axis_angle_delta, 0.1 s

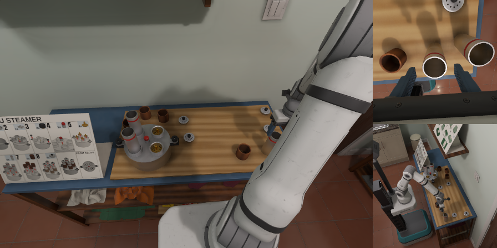R 408 -288 162, 0 0 -100, -4 -100 0, 68. Base. Camera 0 142 753, 64 -6 -77, -10 -100 0

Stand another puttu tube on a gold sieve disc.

position: 0.0 0.0 -2.5
base: 0.0 0.0 0.0
